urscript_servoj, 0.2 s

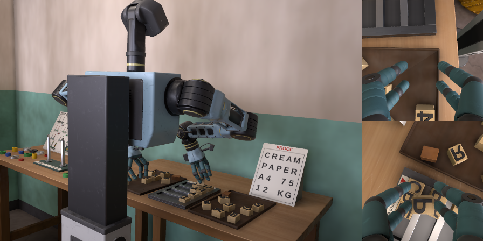R joints 69 14 -96 96 -127 101 62, 428 -52 78, 23 -35 -91, -91 -41 -7, 35, tips 19 -26 131, 19 26 131, -19 27 131, -19 -27 132. L joints 82 84 -124 137 -107 44 -132, 269 193 65, -1 -41 -91, -100 5 -2, 47, tips 19 32 131, 19 -31 131, -19 -31 131, -19 32 131. Torso joints 787. Base. Camera -718 -772 484, 79 60 -12, 60 -80 4
servoj([1.1994, 0.2360, -1.6748, 1.6740, -2.2213, 1.7608, 1.0750]) # right
rq_move(174) # right
set_thumb([0.019, -0.026, 0.131]) # right
set_index([0.019, 0.026, 0.131]) # right
set_middle([-0.019, 0.027, 0.131]) # right
set_ring([-0.019, -0.027, 0.132]) # right
servoj([1.4362, 1.4679, -2.1566, 2.3989, -1.8588, 0.7655, -2.2992]) # left
rq_move(149) # left
set_thumb([0.019, 0.032, 0.131]) # left
set_index([0.019, -0.031, 0.131]) # left
set_middle([-0.019, -0.031, 0.131]) # left
set_ring([-0.019, 0.032, 0.131]) # left
set_torso([0.787])
set_base([0.000, 0.000, 0.0000])

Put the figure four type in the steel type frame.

servoj([1.1847, 0.0596, -1.6873, 1.5133, -2.1057, 1.8211, 1.4490]) # right
set_thumb([0.019, -0.025, 0.131]) # right
set_middle([-0.019, 0.023, 0.130]) # right
set_ring([-0.019, -0.024, 0.131]) # right
servoj([1.4813, 1.6526, -2.1855, 2.3163, -1.6753, 0.8213, -2.6554]) # left
rq_move(148) # left
set_index([0.019, -0.032, 0.131]) # left
set_middle([-0.019, -0.032, 0.131]) # left
set_base([0.000, 0.000, 0.0002])
